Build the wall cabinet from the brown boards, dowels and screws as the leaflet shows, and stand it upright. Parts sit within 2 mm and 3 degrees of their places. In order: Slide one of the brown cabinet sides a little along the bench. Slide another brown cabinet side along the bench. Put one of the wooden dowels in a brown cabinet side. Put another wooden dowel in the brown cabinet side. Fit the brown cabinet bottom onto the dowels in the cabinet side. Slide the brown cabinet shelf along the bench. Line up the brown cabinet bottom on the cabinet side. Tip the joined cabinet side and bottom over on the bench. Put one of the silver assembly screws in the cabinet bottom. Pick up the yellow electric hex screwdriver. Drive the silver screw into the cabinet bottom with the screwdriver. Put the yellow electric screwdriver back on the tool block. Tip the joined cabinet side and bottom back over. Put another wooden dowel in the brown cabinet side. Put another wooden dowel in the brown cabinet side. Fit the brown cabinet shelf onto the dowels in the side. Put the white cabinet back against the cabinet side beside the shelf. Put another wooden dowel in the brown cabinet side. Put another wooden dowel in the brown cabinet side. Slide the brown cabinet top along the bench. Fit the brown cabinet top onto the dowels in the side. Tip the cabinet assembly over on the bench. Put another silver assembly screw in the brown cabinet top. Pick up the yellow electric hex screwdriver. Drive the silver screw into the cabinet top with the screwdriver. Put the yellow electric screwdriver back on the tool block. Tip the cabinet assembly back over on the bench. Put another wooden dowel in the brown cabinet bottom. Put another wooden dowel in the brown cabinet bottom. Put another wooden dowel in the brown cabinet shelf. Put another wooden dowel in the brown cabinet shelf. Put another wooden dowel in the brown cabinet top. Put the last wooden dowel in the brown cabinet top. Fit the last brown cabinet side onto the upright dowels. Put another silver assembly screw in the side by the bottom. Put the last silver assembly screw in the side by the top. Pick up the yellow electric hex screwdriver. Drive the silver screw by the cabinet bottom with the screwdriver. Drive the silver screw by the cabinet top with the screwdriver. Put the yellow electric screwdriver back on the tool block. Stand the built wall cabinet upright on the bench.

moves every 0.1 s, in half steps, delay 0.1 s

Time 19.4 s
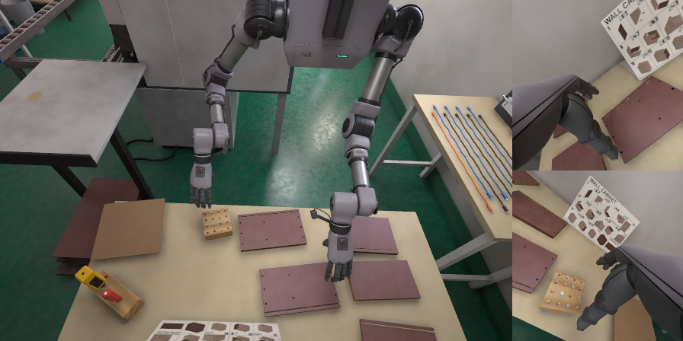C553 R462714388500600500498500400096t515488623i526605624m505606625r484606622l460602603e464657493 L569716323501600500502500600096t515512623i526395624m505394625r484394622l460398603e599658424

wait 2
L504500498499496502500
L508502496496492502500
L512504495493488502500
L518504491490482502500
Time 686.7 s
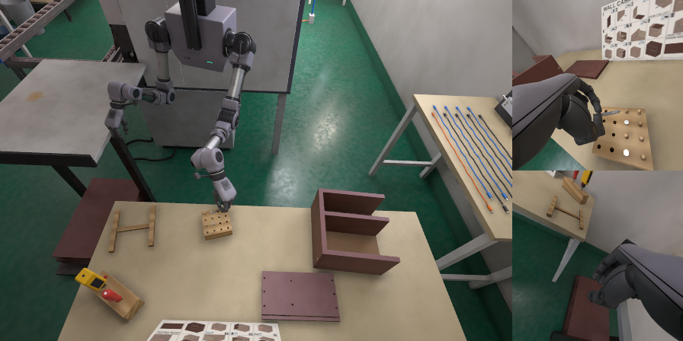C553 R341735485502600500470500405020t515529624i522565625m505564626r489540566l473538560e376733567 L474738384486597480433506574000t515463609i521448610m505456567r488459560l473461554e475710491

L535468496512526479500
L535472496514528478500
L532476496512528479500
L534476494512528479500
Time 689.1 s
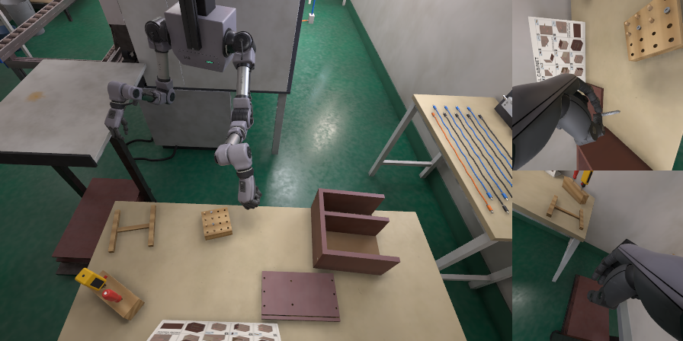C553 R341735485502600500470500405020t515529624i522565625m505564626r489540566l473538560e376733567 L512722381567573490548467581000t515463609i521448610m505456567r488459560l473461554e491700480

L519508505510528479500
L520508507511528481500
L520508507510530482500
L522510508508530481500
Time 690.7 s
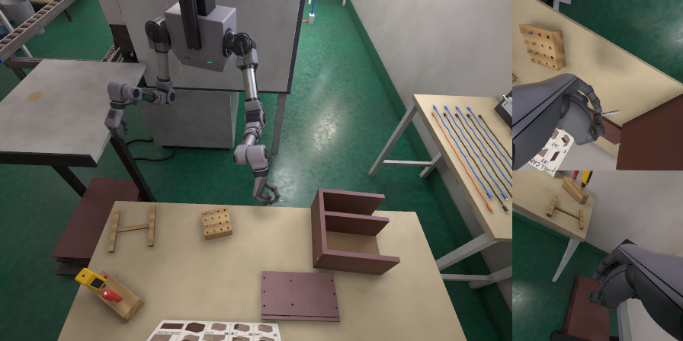C553 R341735485502600500470500405020t515529624i522565625m505564626r489540566l473538560e376733567 L531733388569538438556418512000t515463609i521448610m505456567r488459560l473461554e509713495

L527522517508528481500
L527524517508530481500
L530526517508532481500
L533528520508530481500
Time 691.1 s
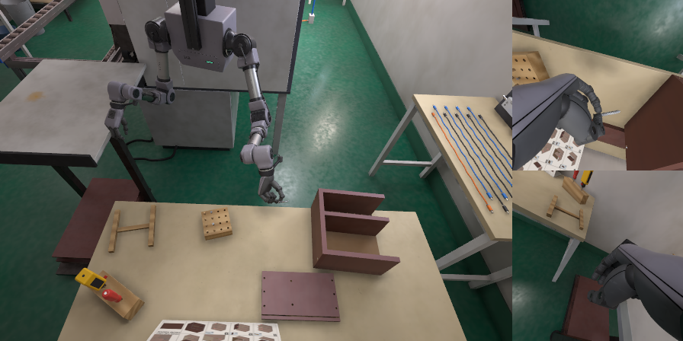C553 R341735485502600500470500405020t515529624i522565625m505564626r489540566l473538560e376733567 L537738392559533426545411495000t515463609i521448610m505456567r488459560l473461554e516716501

L531528519508530481500
L531532519508530481500
L534534518507532480500
L533530517507530480500
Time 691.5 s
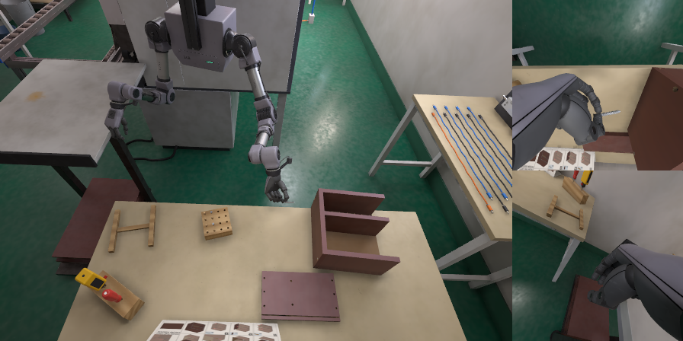C553 R341735485502600500470500405020t515529624i522565625m505564626r489540566l473538560e376733567 L543744395545530416529406482000t515463609i521448610m505456567r488459560l473461554e524717508

L528526516506526484500
L519520511505518488500
L510510506502510494500
hold
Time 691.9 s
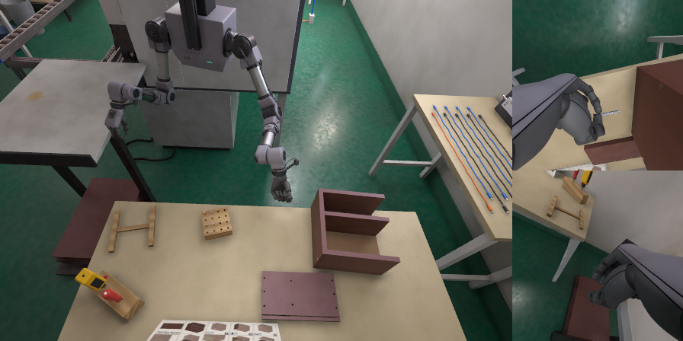C553 R341735485502600500470500405020t515529624i522565625m505564626r489540566l473538560e376733567 L548748397535529411516404476000t515463609i521448610m505456567r488459560l473461554e529717512

hold
hold
L510502506
L524504515
L536504525
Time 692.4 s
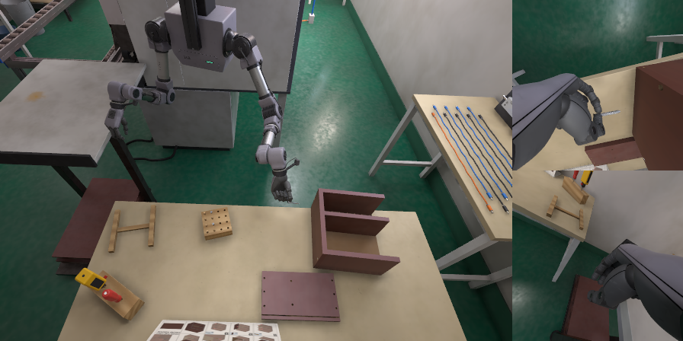C553 R341735485501600500470500405020t515529624i522565625m505564626r489540566l473538560e376733567 L549749398535529411517404476000t515463609i521448610m505456567r488459560l473461554e532717513

L542504528501500498500
L542504525
L539504519
L534504513
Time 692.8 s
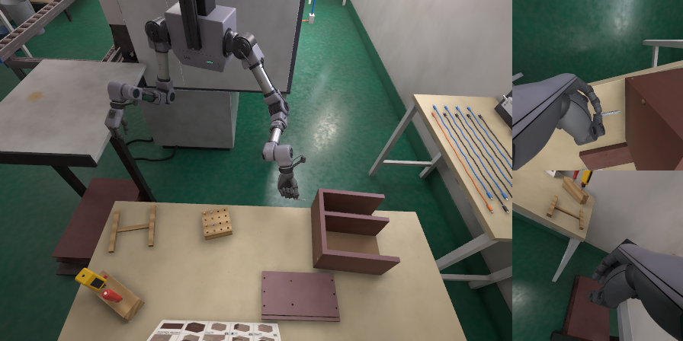C553 R341735485502600500470500405020t515529624i522565626m505564626r489540566l473538560e376733567 L557750403536529411516404475000t515463609i521448610m505456567r488459560l473461554e541713519

L530502504
L521500500
L517500499
hold
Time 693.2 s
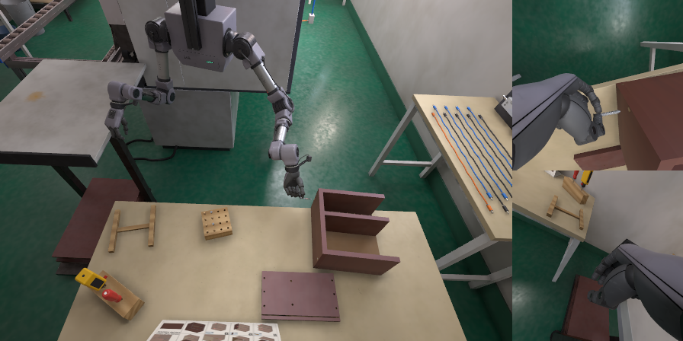C553 R341735485502600500470500405020t515529624i522565626m505564626r489540566l473538560e376733567 L563750404535529411516404475000t515463609i521448610m505456567r488459560l473461554e544711519

hold
hold
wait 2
L506498500
L510498501498498499500
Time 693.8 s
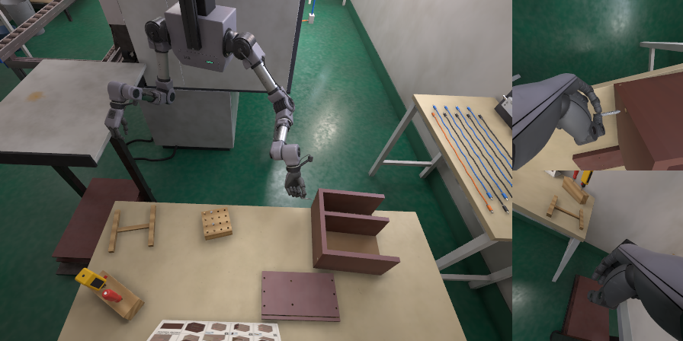C553 R341735485502600500470500405020t515529624i522565625m505564626r489540566l473538560e376733567 L564750404535529411516404475000t515463609i521448610m505456567r488459560l473461554e544711519

L511498499
L510500501
L510500501
L510500501
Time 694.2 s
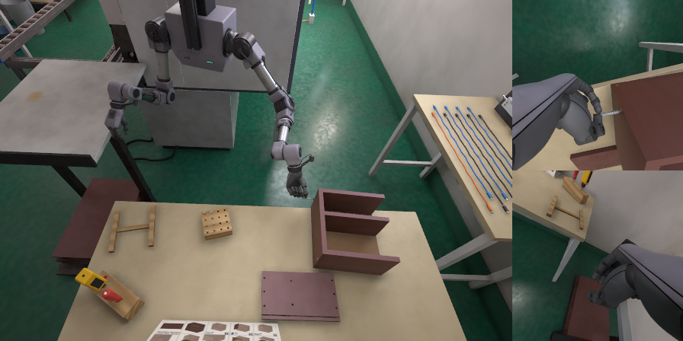C553 R341735485502600500470500405020t515529624i522565625m505564626r489540566l473538560e376733567 L566750404536528411516404476000t515463609i521448610m505456567r488459560l473461554e545710519

L508500499
hold
L501498498
hold
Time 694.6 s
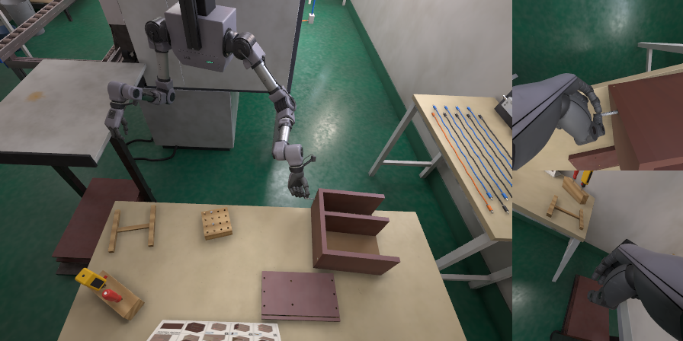C553 R341735485502600500470500405020t515529624i522565626m505564626r489540566l473538560e376733567 L568750404536528411516404476000t515463609i521448610m505456567r488459560l473461554e546709519

hold
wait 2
L504502501
L508502499
L511500499
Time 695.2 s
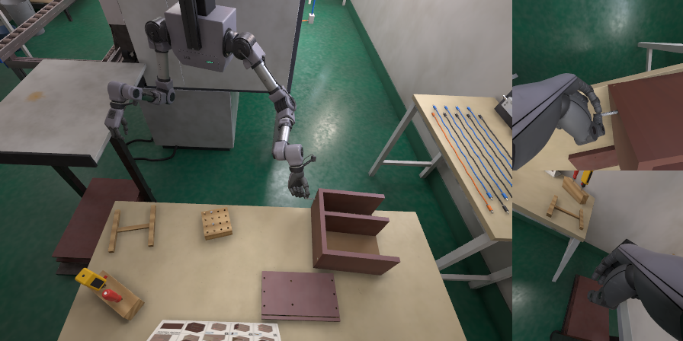C553 R341735485501600500470500405020t515529624i522565625m505564626r489540566l473538560e376733567 L568750404536528411516404476000t515463609i521448610m505456567r488459560l473461554e546709519

L511500499
L510500501
L507500501
L506500500
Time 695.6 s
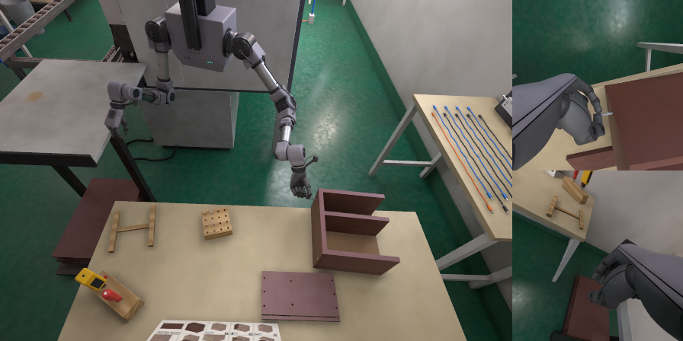C553 R341735485502600500470500405020t515529624i522565625m505564626r489540566l473538560e376733567 L570750404536528411516404476000t515463609i521448610m505456567r488459560l473461554e547708519

L506500500
L506500500
hold
hold
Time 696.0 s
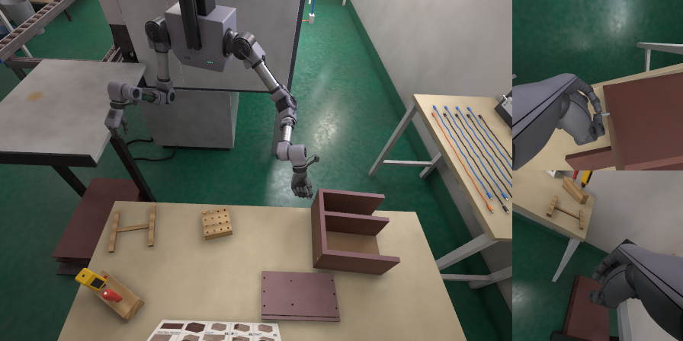C553 R341735485502600500470500405020t515529624i522565625m505564626r489540566l473538560e376733567 L572750404536528411516404476000t515463609i521448610m505456567r488459560l473461554e547708519

L501500498
hold
hold
hold
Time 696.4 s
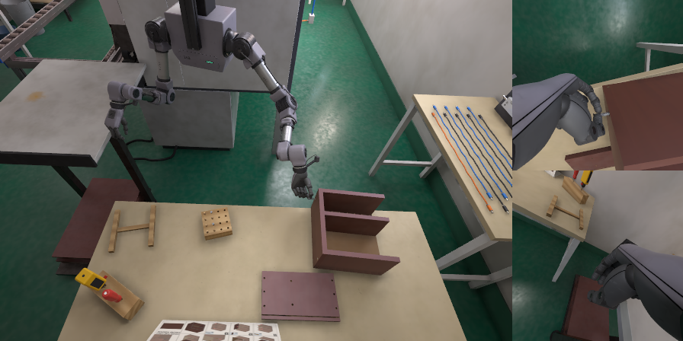C553 R341735485501600500470500405020t515529624i522565625m505564626r489540566l473538560e376733567 L572750404536528411516404476000t515463609i521448610m505456567r488459560l473461554e547708519

Lt500498499i500502499
Lt501500500i500501500
Lt500501500i500499500
hold
Lt500502500i500498500
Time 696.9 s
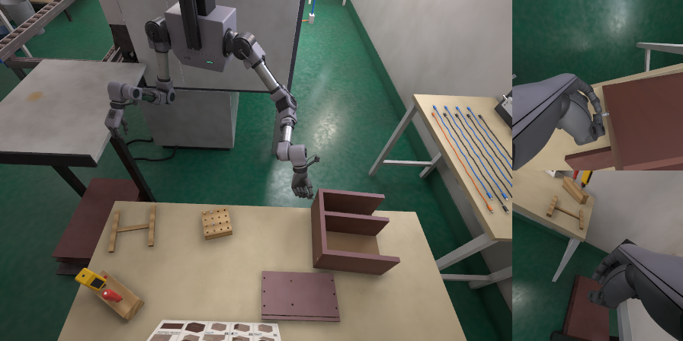C553 R341735485502600500470500405020t515529624i522565626m505564626r489540566l473538560e376733567 L572750404536528411516404476000t516464609i521447610m505456567r488459560l473461554e547708519

Lt500503500i500496500m500500502r500500501l500500501
Lt500506500i501492500m500500504r500501504l500501503
Lt500508500i501490500m500500505r500501505l500501504
Lt500508500i501490500m500500504r500501504
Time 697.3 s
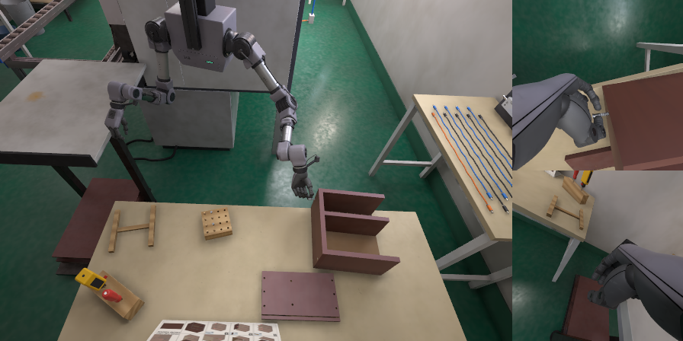C553 R341735485502600500470500405020t515529624i522565625m505564626r489540566l473538560e376733567 L572750404536528411516404476007t515470609i522439610m505457571r489460563l473462557e547708519

Lt500505500m500500503l500500502
Lt500501500r500500501
Lr500500501
hold
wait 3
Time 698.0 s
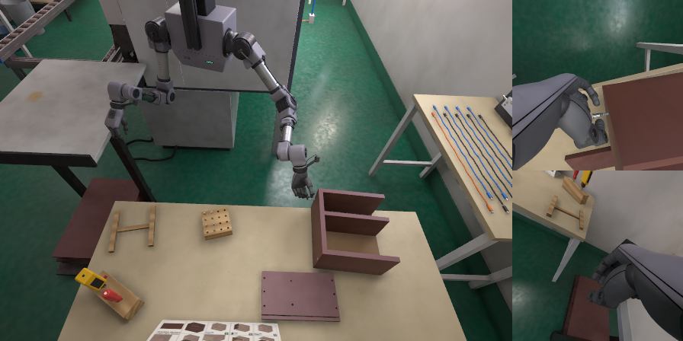C553 R341735485501600500470500405020t515529624i522565625m505564626r489540566l473538560e376733567 L572750404536528411516404476014t516474609i523433610m505457574r489460566l473462559e547708519

L497500500
L492500501
L486500501
L483500501
L476500504
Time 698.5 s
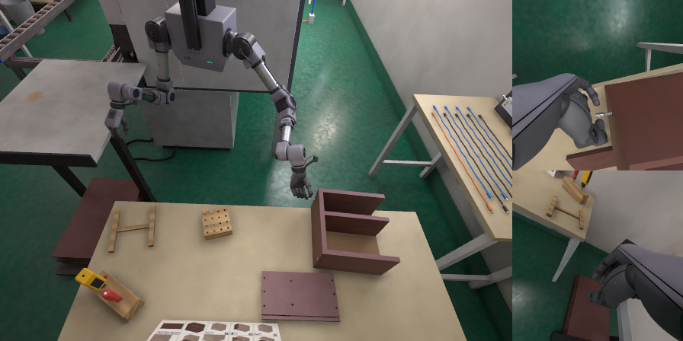C553 R341735485501600500470500405020t515529624i522565626m505564626r489540566l473538560e376733567 L569750404536528411516404476014t516474609i523433610m505457574r489460566l473462559e546709519

L466500503
L461500503
L465500502
L476500501
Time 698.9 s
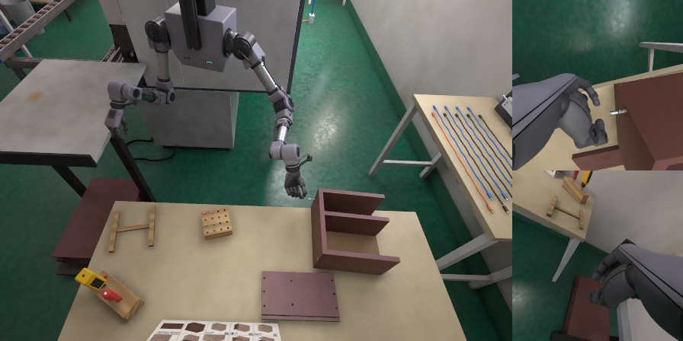C553 R341735485501600500470500405020t515529624i522565626m505564626r489540566l473538560e376733567 L562750405536528411516404476014t516474609i523433610m505457574r489460566l473462559e543712520

hold
hold
hold
L485484503
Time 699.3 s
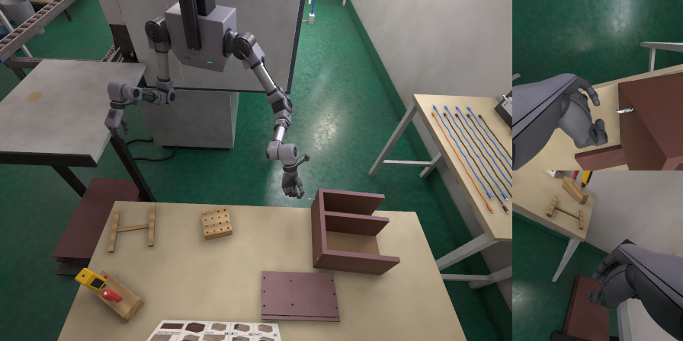C553 R341735485502600500470500405020t515529624i522565625m505564626r489540566l473538560e376733567 L561750405536528411516404476014t516474609i523433610m505457574r489460566l473462559e543712520

L466468503
L452454504499500502500
L444450505499498504500
L441456511499488510500
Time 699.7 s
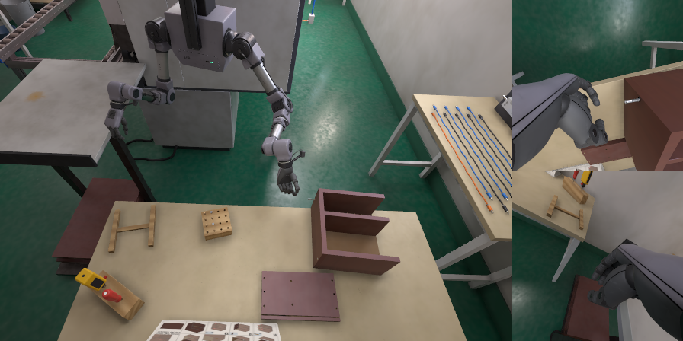C553 R341735485501600500470500405020t515529624i522565625m505564626r489540566l473538560e376733567 L551741406536528411517404476014t516474609i523433610m505457574r489460566l473462559e542713520

L443470515499478517500
L450486516500474521500
L456494515502472523500
L460496516499470523500
